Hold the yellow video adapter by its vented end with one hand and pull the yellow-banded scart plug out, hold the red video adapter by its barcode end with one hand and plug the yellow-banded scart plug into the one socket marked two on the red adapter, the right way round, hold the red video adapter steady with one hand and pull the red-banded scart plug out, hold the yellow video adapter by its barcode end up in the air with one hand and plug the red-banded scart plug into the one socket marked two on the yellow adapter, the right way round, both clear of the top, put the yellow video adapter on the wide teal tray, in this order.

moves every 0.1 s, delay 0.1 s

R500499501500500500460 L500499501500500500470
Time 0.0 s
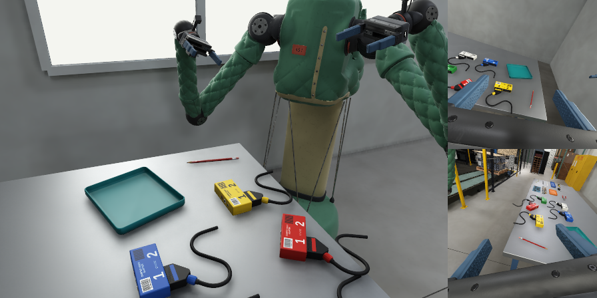C527 R484560542547531417426462444110e464654646 L583533469410528467463491593110e704620489

R502499498500501500460 L496502500499502499500
R505500492501503499460 L490507497498505497500
R508502484502506498460 L482514494497509494500
R511503476503508497477 L474521491496513492500
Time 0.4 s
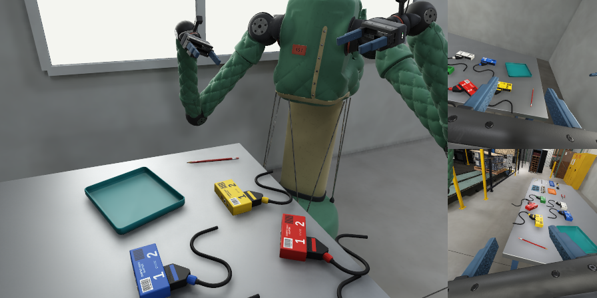C527 R486560538543531416423464447069e464654643 L578537467409531473470495595080e703619488

R514504471504510496500e502500475 L470524490495514491500
R516505468505511496500e504500470 L469525489495515490500
R517505468505512496500e506500467 L469525489495516489500
R516504468505512496500e507499466 L470524490495516490500
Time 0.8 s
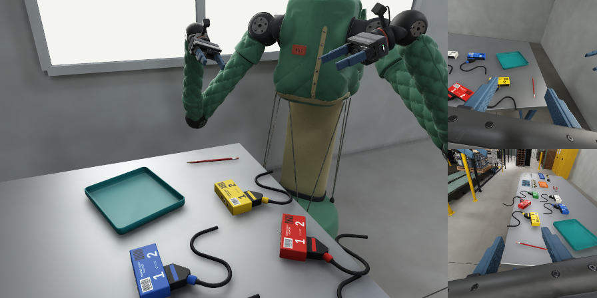C527 R492563524532535412414472457064e465653632 L565548462410543491492505600080e696617483

R516505468505512496500e509499463 L470525490495515490500
R516504468505512496500e512500462 L470525489495515490500
R517505467505512496500e514499460 L469525489495515490500
R516505467505512496500e515499461 L470525489495515490500
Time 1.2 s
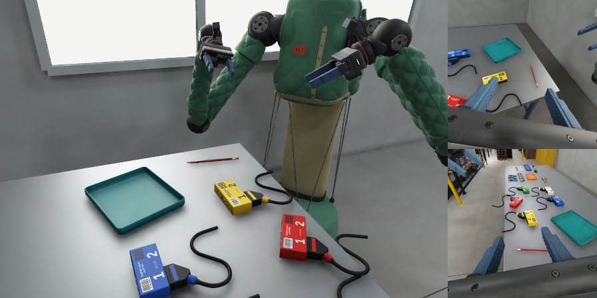C527 R499566510519540411406480471064e470653616 L552559456417556507516511598080e685614478

R517505467505512496500e517499461 L470526489494516490500
R516504469504511496500e518498462 L471524488494515490500
R516505469505511496500e520498463 L471524488495515490500
R516505469505512496500e514493466 L471524489495515490500
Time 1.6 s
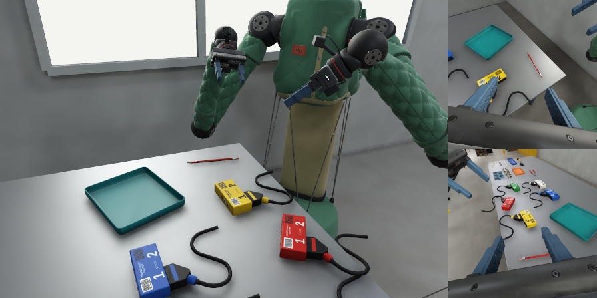C527 R506569495506546412402488486064e477652600 L539571451430569520540514590080e671610472

R516504468505512496500e497484472 L471524488494515490500
R517505469505512496500e483476476 L470525488494515489500
R516505469505511496500e478470477 L470525488495515489500
R515506469504511496500e479469477 L471524488495515490500
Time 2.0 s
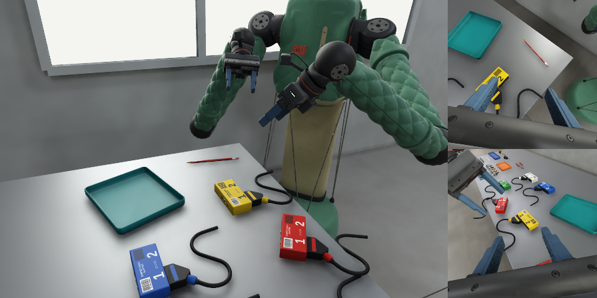C527 R514571481494553415400494503064e473642588 L526583445447580529562513578080e656604468

R514508468504511496500e481468477 L471524487494515490500
R513510469504510497500e483469478 L472523486494514490500
R511511468504508497500e483468479 L471525487494515490500e459473493
R509514468504507497500e484469483 L471529488494515490500e461470493
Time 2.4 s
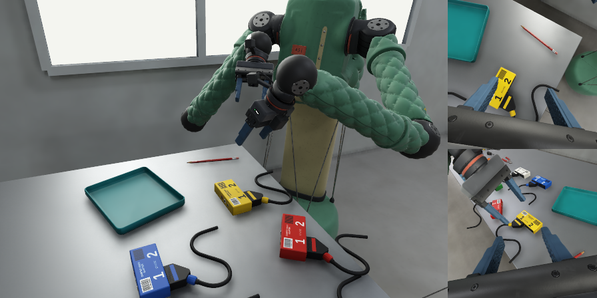C527 R519576466484558420402497518064e466628578 L514594438467588533579507561080e640595465

R505516471503506497500e482470488 L473534490494514491500e460478498
R502517476502504498500e479471494 L474540494495512492500
R499517481501502499500e479474499 L479543499496509494500
R498514485e482477501 L486538504497505497500
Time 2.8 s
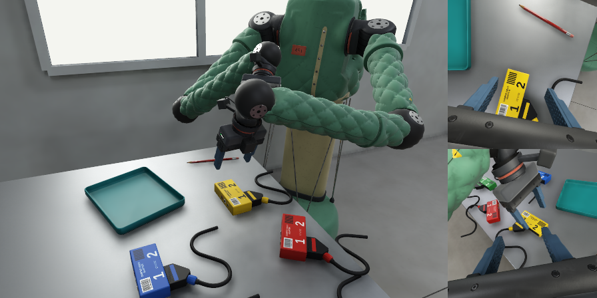C527 R521584455480561424403499525064e458616573 L503611435484593532589500545080e626590465

R498511490500500499500e487486503 L494530507499502499500
R499507494 L498520506
R500504497 L499511504
hold
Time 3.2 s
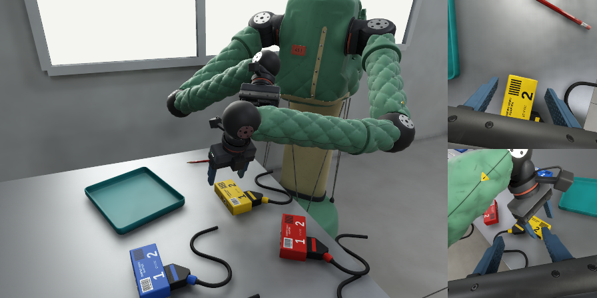C527 R520588451480562424403500525064e455612574 L501621437485594531590500543080e625594467

R500499500 L500499502499500500500
hold
R500498501
hold
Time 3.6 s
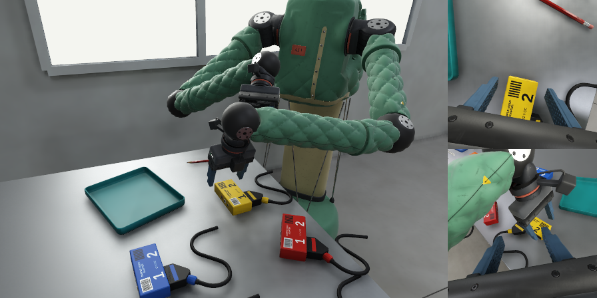C527 R520588451480562424403500525064e455612574 L501621437485594531590500543080e625594467

hold
R501497502 L501497501
L501496502
R501497502
L501498501
hold
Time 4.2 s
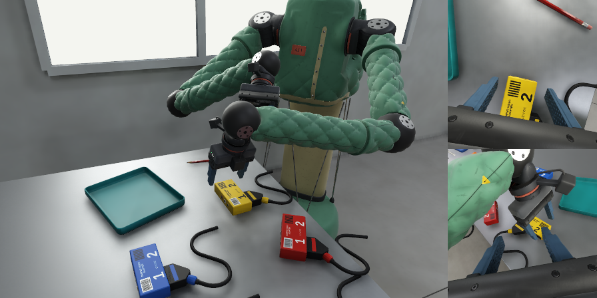C527 R520587452480562424403500525064e455612574 L501621437485594531590500543080e625594467

L501499501500500500492
L500504501
L500510500
L500513500
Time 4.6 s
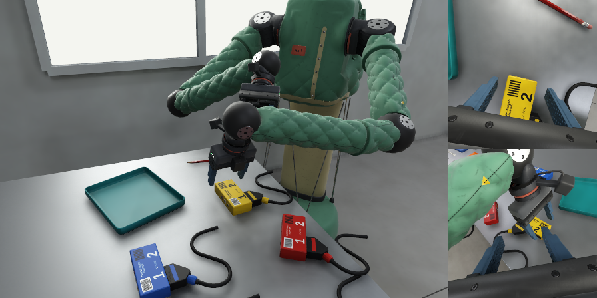C527 R520587452480562424403500525064e455612574 L501622437485594531590500543072e625594467

L500513501
L500511501
L501508501
L501503501
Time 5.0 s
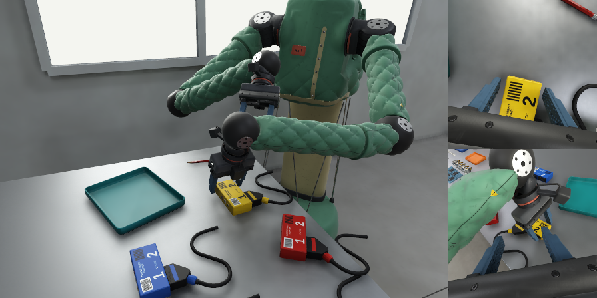C527 R520587451480562424403500525064e455612574 L501628437485594531590500543072e625597468

hold
L500499501500500500460
L500499501500500500460
L501498501500500500460
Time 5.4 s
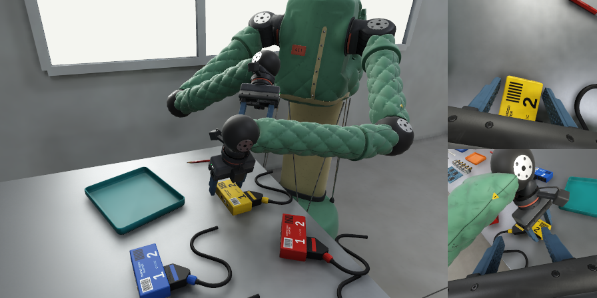C527 R520587452480562424403500525064e455612574 L501629437485594531590500543070e625597468

L501498501500500500460
L501497501500500500490
L500488501500500500490
L500477501500500500490
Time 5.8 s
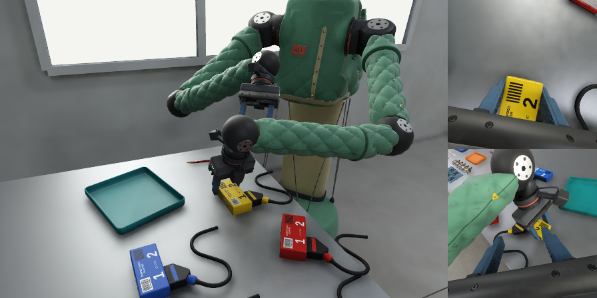C527 R520587451480562424403500525064e455612574 L501629437485594531590500543054e625596468

R501498501 L500464500500497500500
L499458499500493500500
R500500499 L497468497500488500500e491492499
R500503496 L496486497500484499500
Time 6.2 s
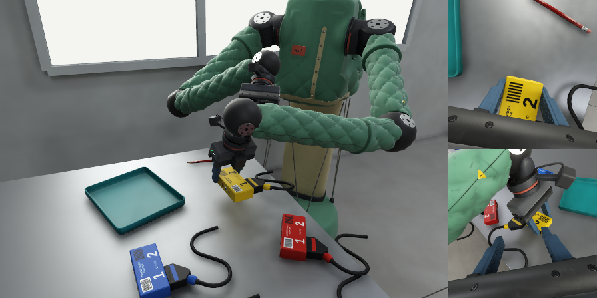C527 R520587451480561424403500525064e455612574 L501614436483594530587500549054e625591466

R499507493 L496495496500482500500
R498509491 L496495495499482500500
R497510489 L496496495500482500500
R497512487 L496495496500481500500
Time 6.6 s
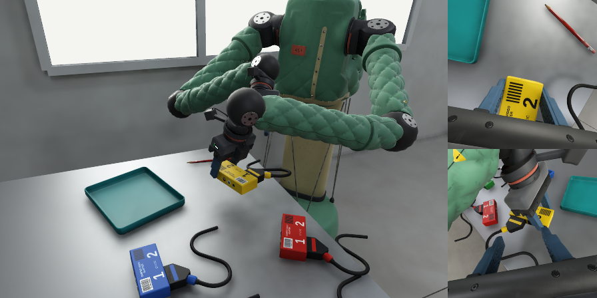C527 R519591448480562424403500525064e456613574 L499612434476594525571500570054e626592466

R497512487 L496496496500482500500
R498512487 L496495495499482500500
R498510489 L496495495500482500500
R498508492 L497495496500482500500
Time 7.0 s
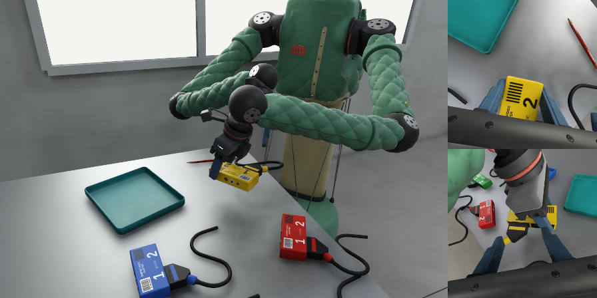C527 R518597442480562424403500525064e457615573 L497611432470594517550500587054e627593466

R499506493 L497495497500484500500
R499505494 L497496497499487500500e492503503
R499503496 L498497498500491499500e491503504
R499502498 L499497499500494499500
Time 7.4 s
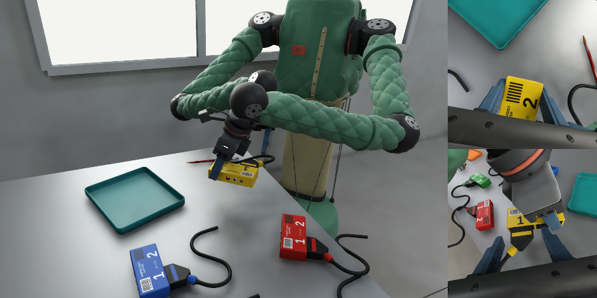C527 R517600438480562424403500525064e458615573 L495611430467594510529500596054e627594466

L500497500500497500500
hold
hold
hold
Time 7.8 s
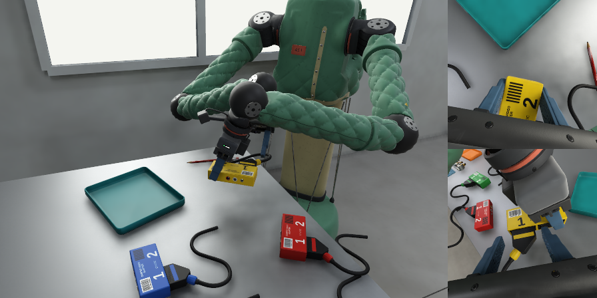C527 R517601438480562424403500525064e458615573 L495610429467594509525500597054e627594466

hold
hold
L500498502
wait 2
L500498501
hold
R501499500500500500494
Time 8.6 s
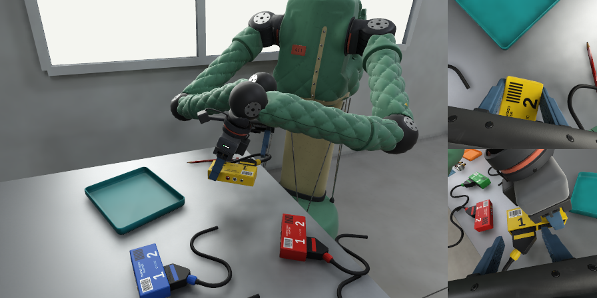C527 R517601438480562424403500525064e458615573 L495610429467594509526500597054e627594467

R500504499
R499510498500501501500
R498514495
R498513493
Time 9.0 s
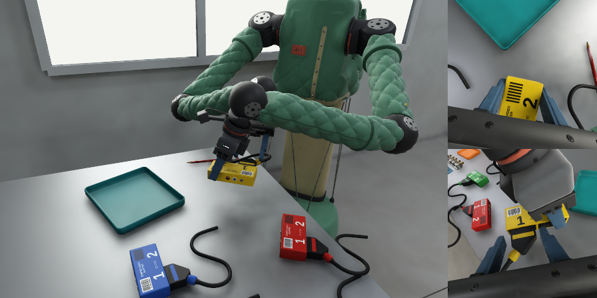C527 R516605436479562424403499526058e459617573 L495610430467594509526500597054e627594467

R499511493
R499508495
hold
hold
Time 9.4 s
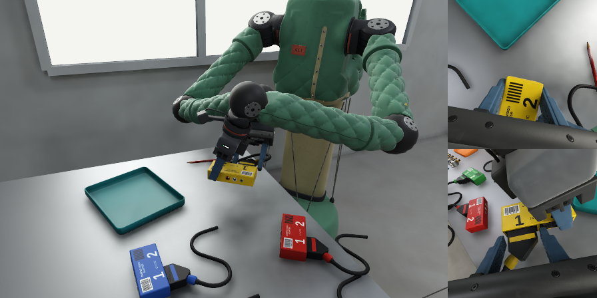C527 R515609434479562424403499526058e460618573 L495610429467594509526500597054e627594467

R501499501500500500460
R501499501500500500460
R501499501500500500460
R500498501500500500460
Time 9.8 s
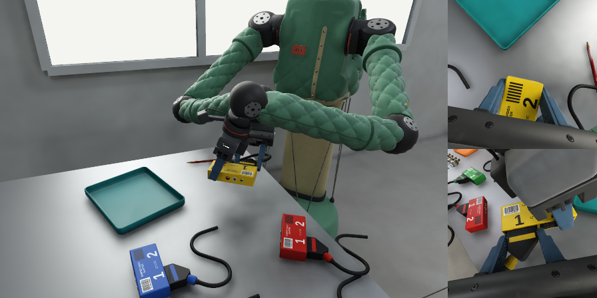C527 R515609434479562424403499526046e460618573 L495610429467594509526500597054e627594467

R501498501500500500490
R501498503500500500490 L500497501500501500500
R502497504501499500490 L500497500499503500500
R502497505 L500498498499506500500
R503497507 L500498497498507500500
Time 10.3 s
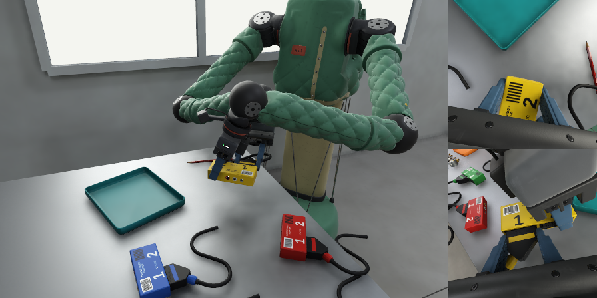C527 R515609434479562424403499526046e460618573 L495610430467594510528499596054e627594466

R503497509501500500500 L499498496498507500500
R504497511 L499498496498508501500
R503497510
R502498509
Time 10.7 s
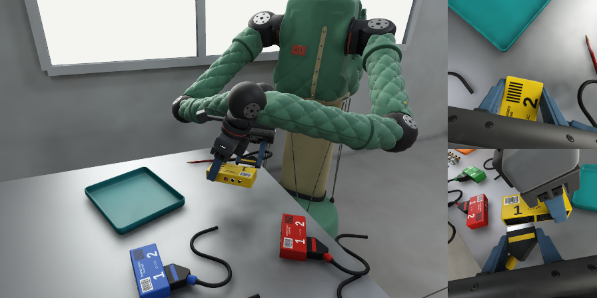C527 R517609437479563425403499526046e460618574 L494610428468594511536501593054e626593466

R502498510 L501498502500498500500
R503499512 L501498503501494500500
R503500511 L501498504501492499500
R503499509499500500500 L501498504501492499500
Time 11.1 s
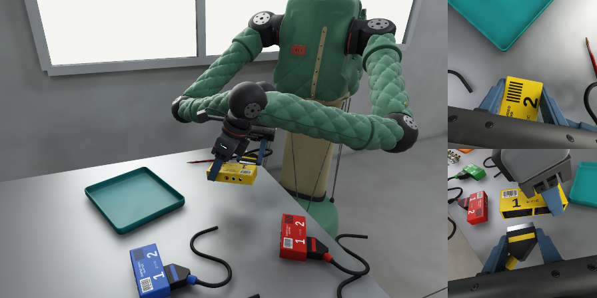C527 R517609441479562425403499526046e459619577 L495610429467594510529500596054e627594466

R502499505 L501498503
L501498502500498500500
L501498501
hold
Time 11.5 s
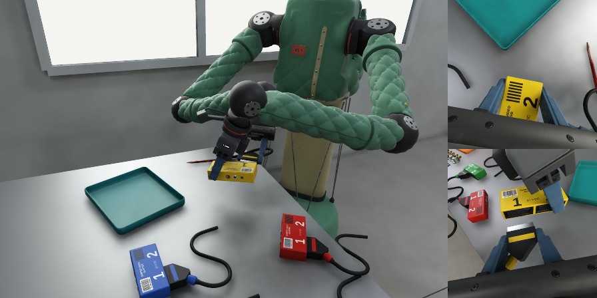C527 R518609442479562424403499526046e458620577 L495610429467594509525500597054e627594466

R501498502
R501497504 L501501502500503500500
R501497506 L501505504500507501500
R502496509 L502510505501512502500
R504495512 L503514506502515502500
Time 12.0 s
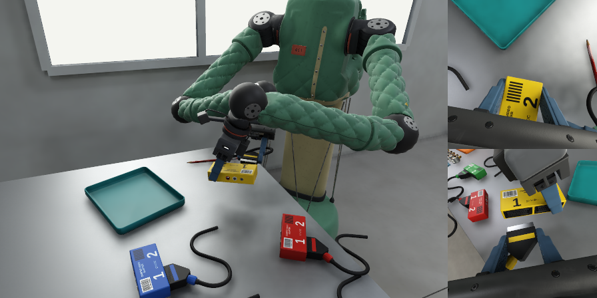C527 R518609444479562424403499526046e458620578 L495612430467594511532500595054e628595467

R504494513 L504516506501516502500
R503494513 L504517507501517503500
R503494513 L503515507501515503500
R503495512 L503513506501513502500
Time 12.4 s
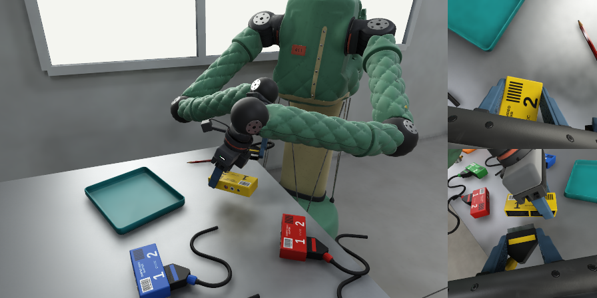C527 R519607450479562424403499526046e457621580 L497621433467592522556500583054e629598468

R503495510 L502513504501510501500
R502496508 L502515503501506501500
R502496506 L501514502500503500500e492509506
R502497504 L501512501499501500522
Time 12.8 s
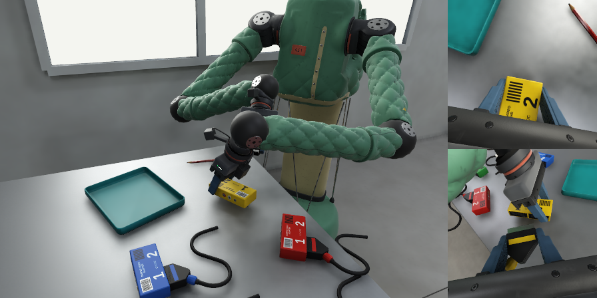C527 R520606453479562424403499526046e456621581 L497627434469591527564500577054e629601469

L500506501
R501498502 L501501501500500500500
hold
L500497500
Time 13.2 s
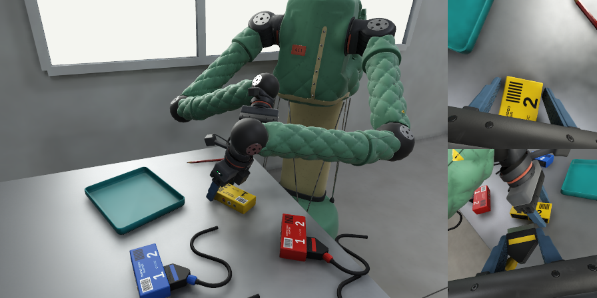C527 R521605453479562424403499526046e456621581 L497630434469591527564500576076e628603470

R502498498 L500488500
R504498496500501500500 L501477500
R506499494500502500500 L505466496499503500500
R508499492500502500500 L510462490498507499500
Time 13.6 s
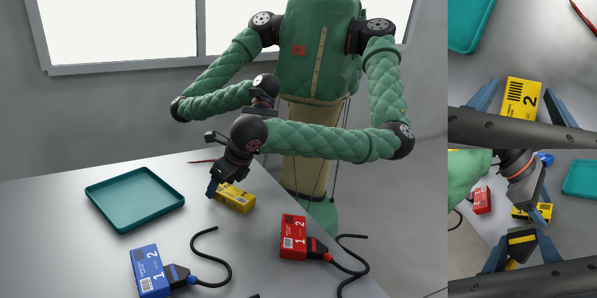C527 R521605452479562425404499527046e458621579 L497624433469591527565500576076e628598468

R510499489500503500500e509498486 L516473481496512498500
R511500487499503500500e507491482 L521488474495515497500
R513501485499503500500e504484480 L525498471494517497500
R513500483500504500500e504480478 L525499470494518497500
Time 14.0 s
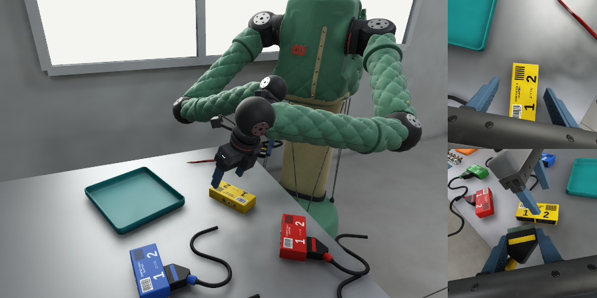C527 R526606447476561425405499531046e460617572 L505615424477594526578502563076e629590464

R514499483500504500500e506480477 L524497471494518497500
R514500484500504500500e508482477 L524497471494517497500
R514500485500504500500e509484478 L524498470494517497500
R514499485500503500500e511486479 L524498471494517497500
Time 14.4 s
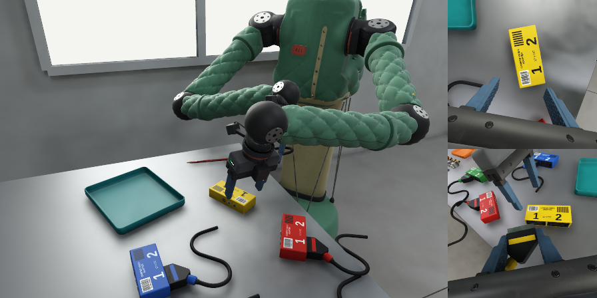C527 R531607439471562427407499536046e463609563 L515615411487596523591503541076e630582462

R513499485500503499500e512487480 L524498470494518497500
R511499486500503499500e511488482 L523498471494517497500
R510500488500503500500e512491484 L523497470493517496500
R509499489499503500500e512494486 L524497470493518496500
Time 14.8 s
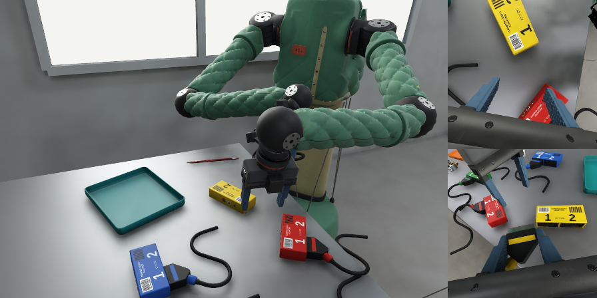C527 R537608432468562428409500541046e467603555 L525615398496598517599501515076e632576460

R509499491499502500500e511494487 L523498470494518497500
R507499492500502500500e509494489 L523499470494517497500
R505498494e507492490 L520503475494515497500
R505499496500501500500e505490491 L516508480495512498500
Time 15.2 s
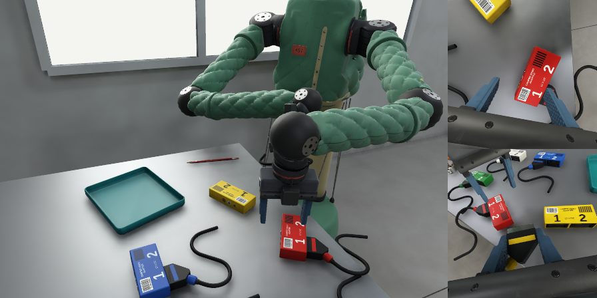C527 R540608427465561429410500544046e470600551 L535615384504600508599497490076e633571459

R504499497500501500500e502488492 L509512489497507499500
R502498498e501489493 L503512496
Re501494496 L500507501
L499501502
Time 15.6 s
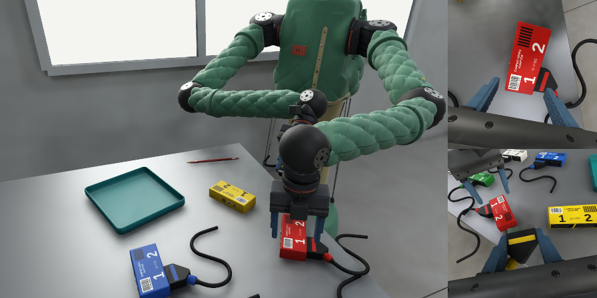C527 R542608426464561430411500545046e470595549 L539621380506600505598495481076e633572459

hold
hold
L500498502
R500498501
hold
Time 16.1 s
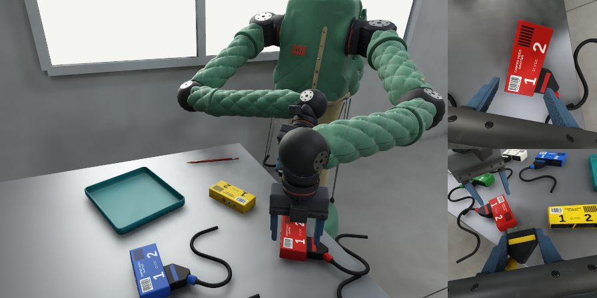C527 R542608426464561430411500545046e470595549 L539621380506600504598495481076e634572459

R499498501 L499498502
hold
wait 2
L500503503500501500492
L500508503
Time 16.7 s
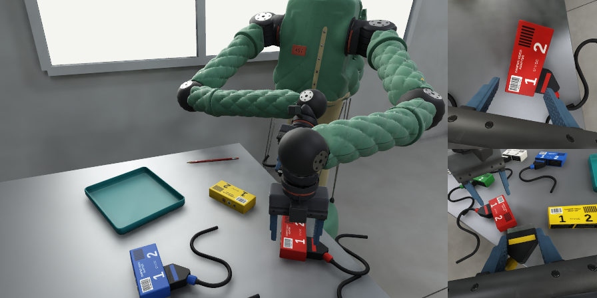C527 R541608426464561430411500545046e470595549 L538621380506600504598495481076e634572459

L500509503
L500507503
hold
R500498502 L500500502
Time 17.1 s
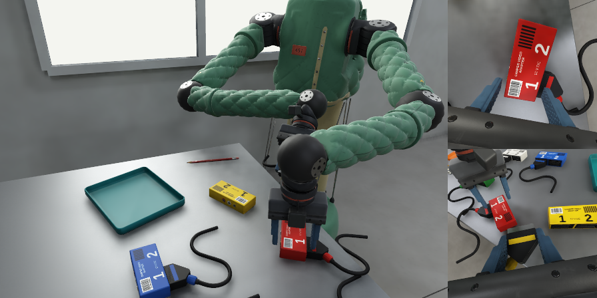C527 R542608426464561430411500545046e470595549 L539625380506600505598495480068e634574459

L500499502499500500460
L500499502499500500460
L500499501500500500490
L500499501500500500490
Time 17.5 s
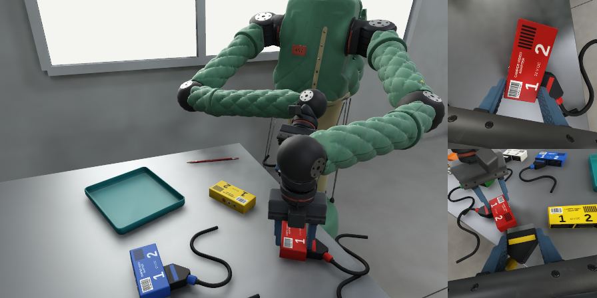C527 R542608426464561430411500545046e470595549 L539625380506600504598494480054e634574459

L500499502500499500490
L501499504500496500500
L501499505500493500500
L502499507500490500500
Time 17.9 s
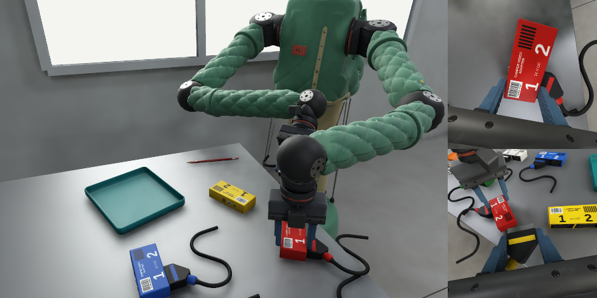C527 R542608426464561430411500545046e470595549 L539625381506600504599494484054e635574459

L503499508500488500500
L504499509500486500500
L503499509500486500500
L502499509500486501500
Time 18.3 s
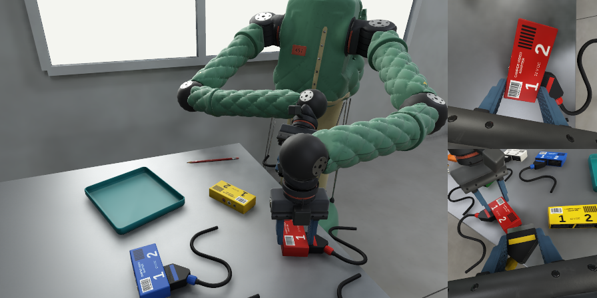C527 R542608426464561430411500545046e470595549 L540625384506600505600494502054e638576459

L502499509500486501500
L503499509500486500500
L503499509500486500500
L503499508500486500500e495509503
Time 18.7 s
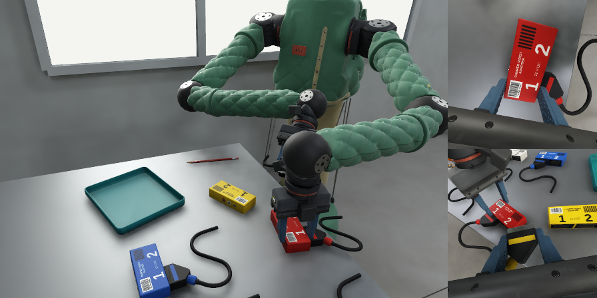C527 R542608426464561430411500545046e470595549 L541625387504600506597494522054e642578459

L503499508500486500500e495510503
L502499508500486500500
L503499509500486500500
L503499509500487501500
